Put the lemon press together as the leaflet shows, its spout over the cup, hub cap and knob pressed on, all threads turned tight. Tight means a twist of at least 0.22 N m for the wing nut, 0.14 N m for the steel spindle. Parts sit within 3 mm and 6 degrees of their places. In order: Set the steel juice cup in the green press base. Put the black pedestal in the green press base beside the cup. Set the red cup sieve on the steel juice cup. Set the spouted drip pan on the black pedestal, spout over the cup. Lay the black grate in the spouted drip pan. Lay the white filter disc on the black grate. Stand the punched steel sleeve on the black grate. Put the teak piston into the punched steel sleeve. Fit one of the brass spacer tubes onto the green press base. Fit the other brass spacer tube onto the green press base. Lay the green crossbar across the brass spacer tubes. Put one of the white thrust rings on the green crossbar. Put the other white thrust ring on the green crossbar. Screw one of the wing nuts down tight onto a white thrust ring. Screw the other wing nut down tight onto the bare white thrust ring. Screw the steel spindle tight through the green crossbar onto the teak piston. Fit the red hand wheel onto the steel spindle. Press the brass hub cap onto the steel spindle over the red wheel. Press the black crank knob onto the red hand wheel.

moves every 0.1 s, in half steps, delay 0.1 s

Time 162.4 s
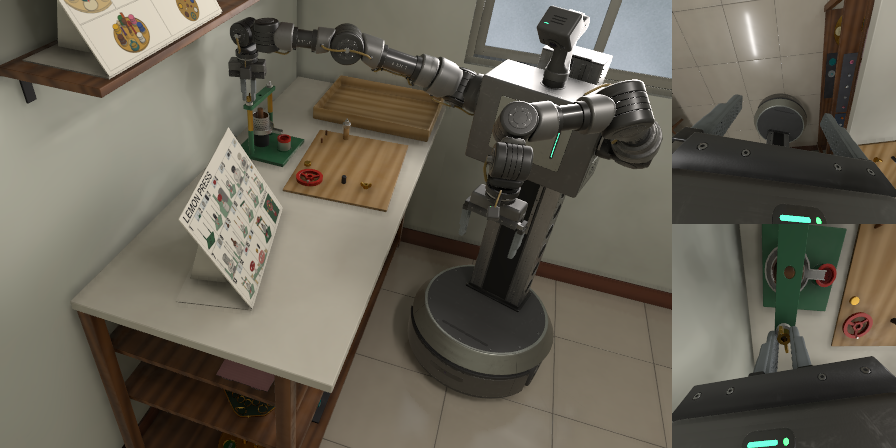C538 R440695661500600501599500485017e516642652 L596693488500600500421500561110e656618512

R502502496498620500500e498502500
R502502498498620500500e500498502
R500502498500618500500e498502502
R500502498500618500500
R500502498498614500500e491526493
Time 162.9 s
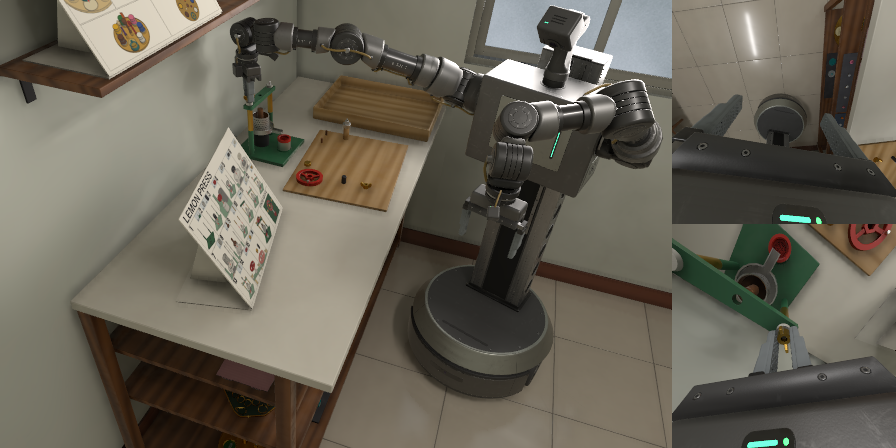C538 R441695661500600501538501408017e516642651 L596693488500600500421500561110e656618512

R500502498498590500500
R500502498500560500529
R500502498500534500500
R500502498500518500500e502496500
hold
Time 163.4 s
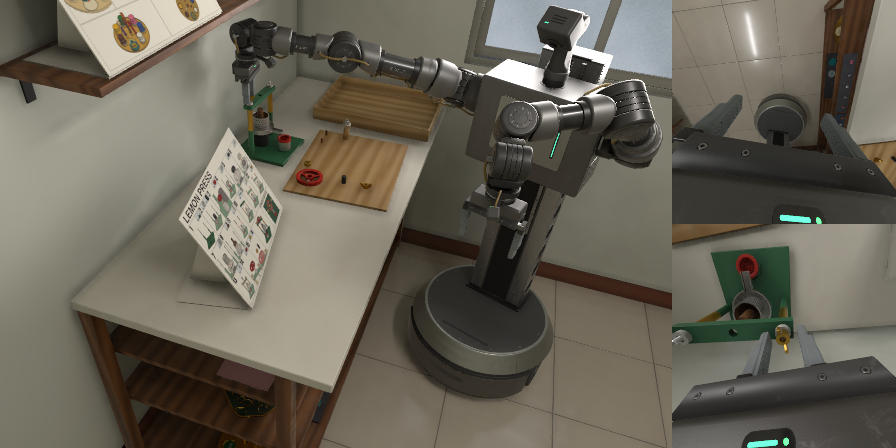C538 R440695661500600500481500402044e515647650 L596693488500600500421500561110e656618512

hold
hold
hold
hold
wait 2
R500500500500460500500
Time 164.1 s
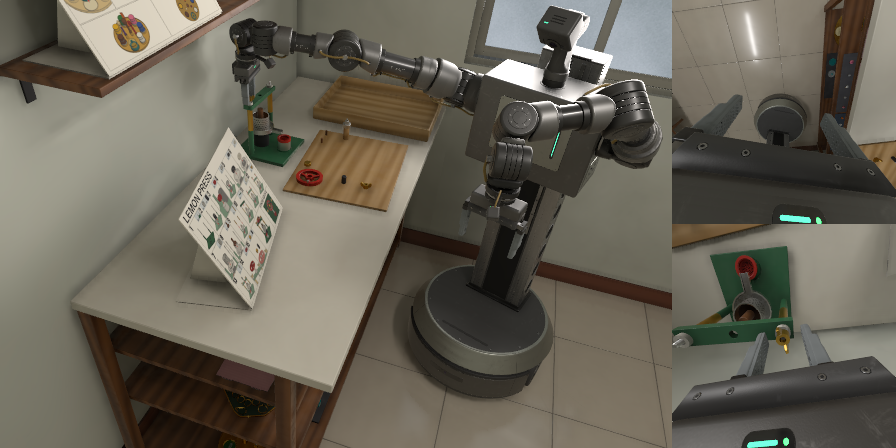C538 R441696661500600500479500402046e515646650 L596693488500600500421500561110e656618512

R500500500500418500500
R502498500500396500500
R502496502500394500500
R500498500500394500500
R500500500500394500500
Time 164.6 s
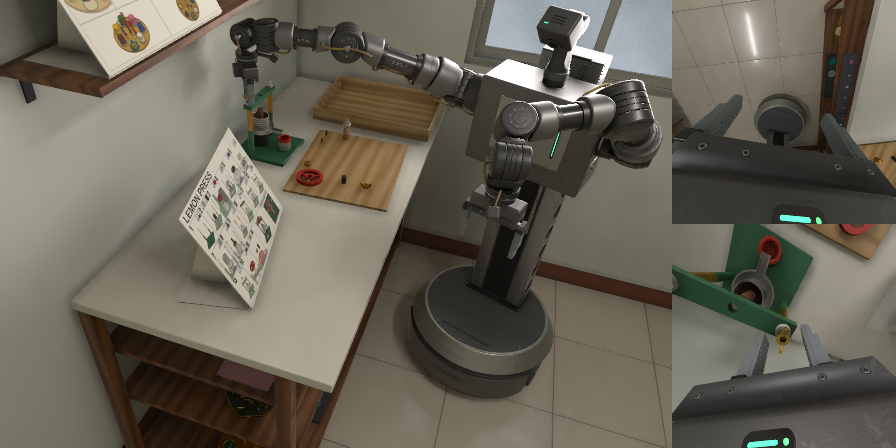C538 R441695661500600500542500409046e517640652 L596693488500600500421500561110e656618512

R500500500500396500500
R500498500500396500500
R500498500500394500500
R500498502498394500500
R500500502498398500500
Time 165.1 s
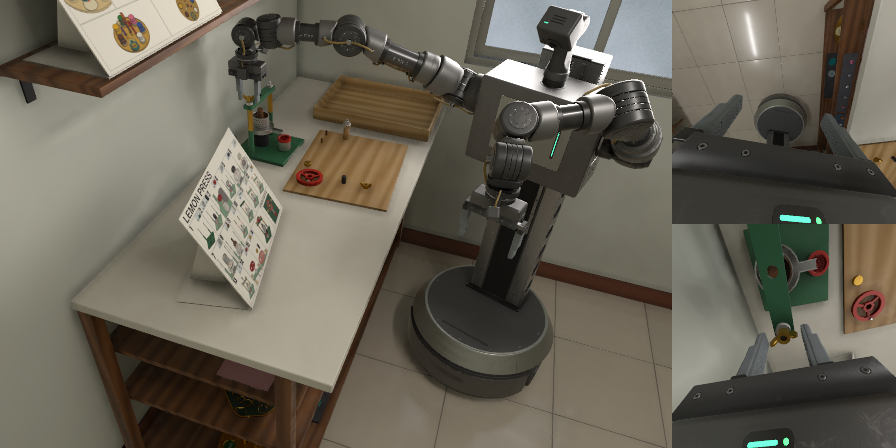C538 R441695661500600501599500489046e518637656 L596693488500600500421500561110e656618512

R500500502500396500500
R500498500500396500500e493522519
R500498498500394500500
R500500500500394500500
R500500500500394500500
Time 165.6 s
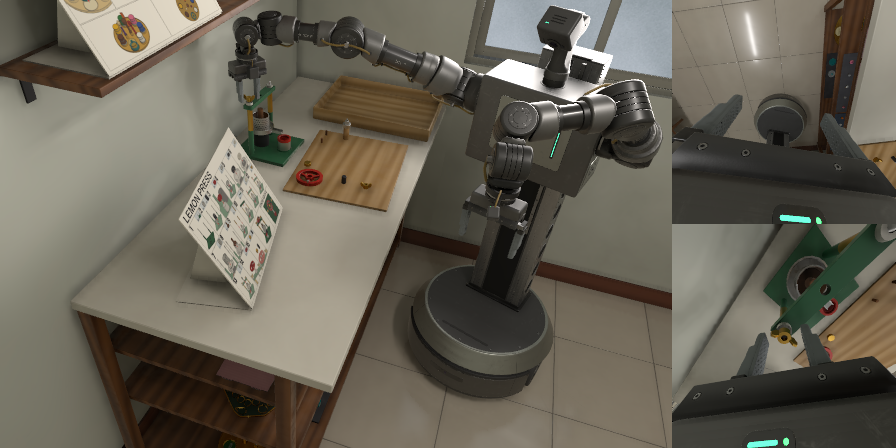C538 R440695661500600500569500572046e517642660 L596693488500600500421500561110e656618512

R500500502500396500500
R502498500498400500500e495522508
R502500500498420500500e498508504
R502498500500446500460e500498500
R500498500500470500460
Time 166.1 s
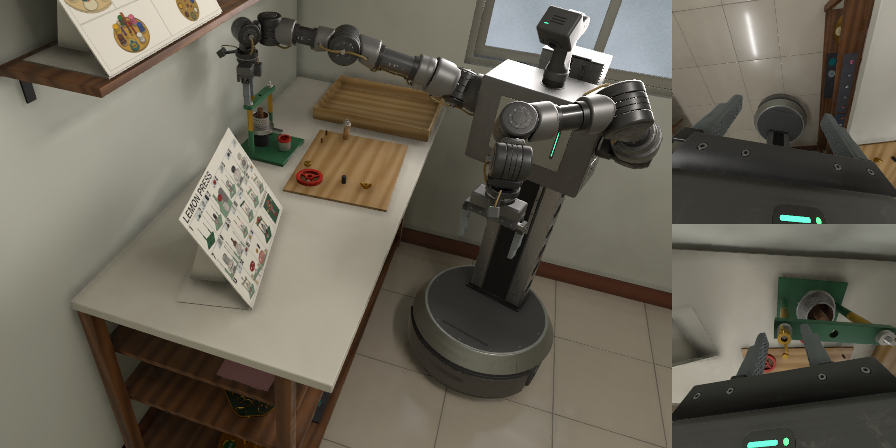C538 R440695661500600500495500600046e516646662 L596693488500600500421500561110e656618512

R500498500500492500460
R500500500500538500462
R500500500500582500500
R500500500500608500500
R500500500500614500500
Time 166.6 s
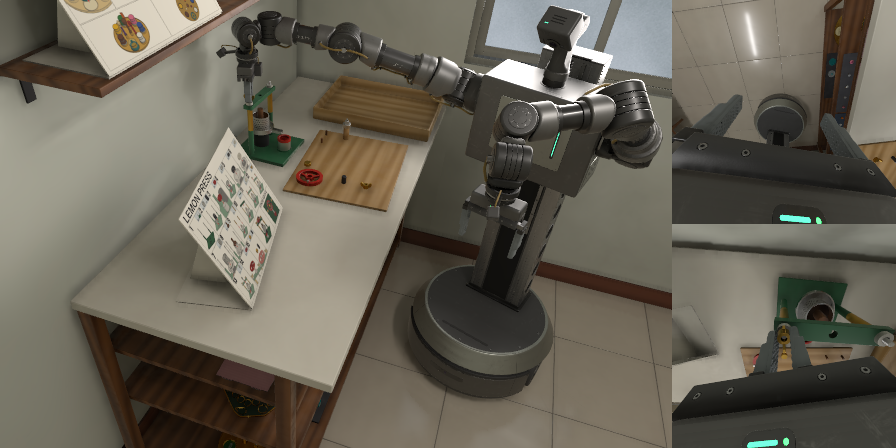C538 R440695661500600500513500599017e516644661 L596693488500600500421500561110e656618512

R500500500500616500500
R500500500500616500500
R500500498500614500500
R500500498500614500500
R500500498500612500500
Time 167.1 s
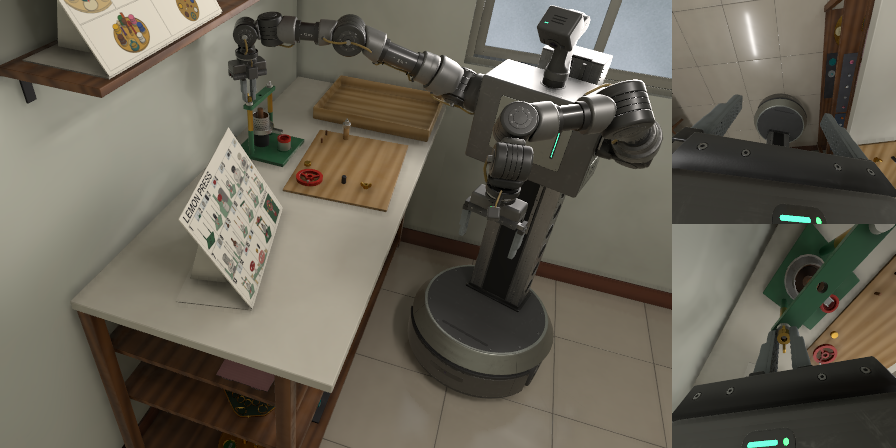C538 R440695661500600500594500534017e518637656 L596693488500600500421500561110e656618512

R500500498500612500500
R500500500500612500500
R500500500500614500500
R500500500500614500500
R500500498500614502500e493516490
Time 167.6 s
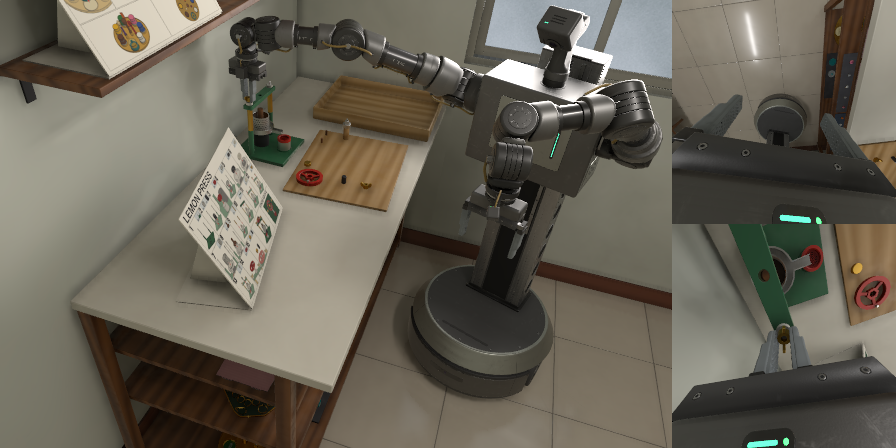C538 R440695661500600500585500448017e517640653 L596693488500600500421500561110e656618512

R500500498500612502500e496508496
R500500500500612500500
R500500500500614500500e491528493
R500500500500610500500e494518496
R500500500500586502500
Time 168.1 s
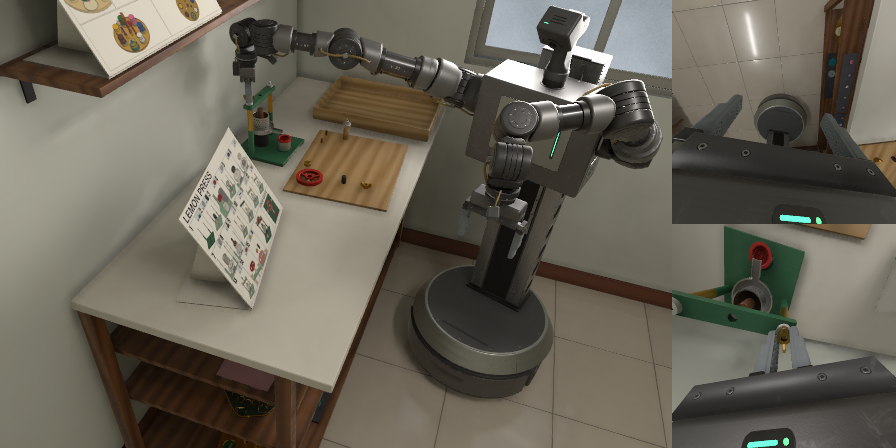C538 R441695661500600500503500400017e515645651 L596693488500600500421500561110e656618512

R500500500500556502529
R500500500500530500500
R500500500500516500500
R500500500500508500500
hold
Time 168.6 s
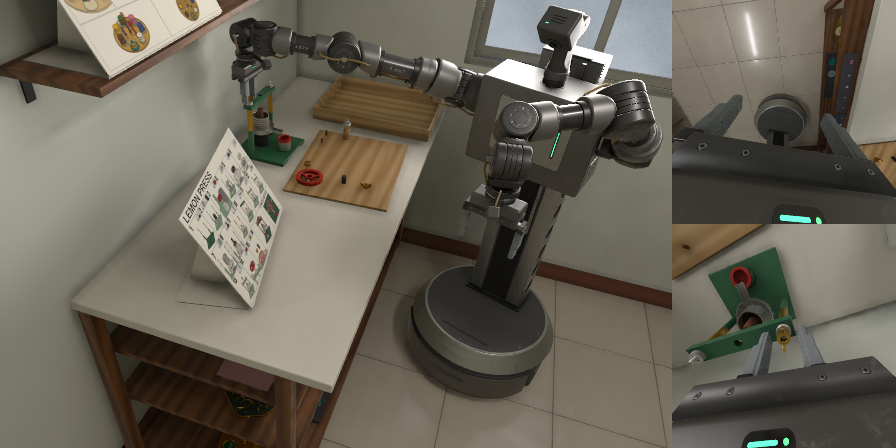C538 R440695661500600500457500410043e514648650 L596693488500600500421500561110e656618512

R500498500
hold
hold
hold
hold
R502500500500454500500
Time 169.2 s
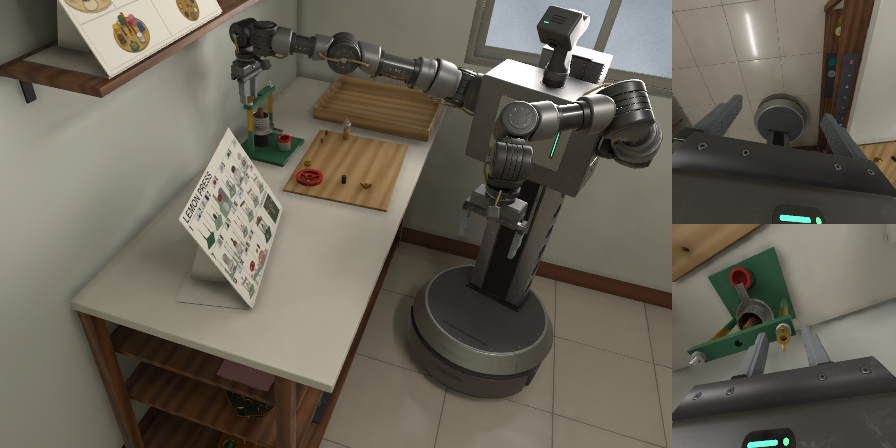C538 R440695661500600500456500410046e514648650 L596693488500600500421500561110e656618512

R502500500500408500500
R500498500500384500500
R500498500500384500500
R500498500500382500500
R500500500500380500500
